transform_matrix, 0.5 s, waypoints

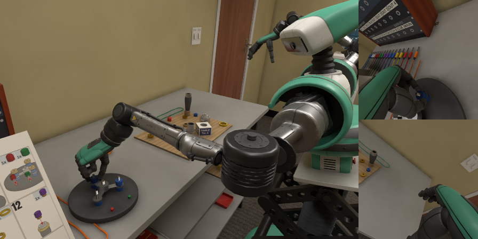R 395 -376 300, 0 0 -100, 100 0 0, 96, tips 15 -12 123, 21 106 124, 4 106 125, -13 107 122, -28 104 102. L 535 549 54, 0 0 -100, -70 -72 1, 6, tips 16 -33 124, 15 -63 125, 7 -45 62, -11 -43 56, -22 -42 51. Base. Camera 21 890 496, 51 -76 -40, -82 -57 4
right matrix: 0.000 1.000 0.000 0.395 1.000 0.000 0.000 -0.376 0.000 0.000 -1.000 0.300; gripper: 0.096; thumb: 0.015 -0.012 0.123; index: 0.021 0.106 0.124; middle: 0.004 0.106 0.125; ring: -0.013 0.107 0.122; little: -0.028 0.104 0.102
left matrix: 0.718 -0.696 -0.003 0.535 -0.696 -0.718 -0.004 0.549 0.000 0.005 -1.000 0.054; gripper: 0.006; thumb: 0.016 -0.033 0.124; index: 0.015 -0.063 0.125; middle: 0.007 -0.045 0.062; ring: -0.011 -0.043 0.056; little: -0.022 -0.042 0.051
base: 0.000 0.000 0.000

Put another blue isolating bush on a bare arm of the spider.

right matrix: 0.000 1.000 0.000 0.396 1.000 0.000 0.000 -0.376 0.000 0.000 -1.000 0.300
left matrix: 0.693 -0.721 -0.010 0.534 -0.721 -0.693 0.003 0.538 -0.009 0.005 -1.000 0.089; gripper: 0.018; thumb: 0.015 -0.021 0.124; index: 0.015 -0.074 0.125; middle: 0.007 -0.044 0.067; ring: -0.011 -0.042 0.058; little: -0.022 -0.041 0.052
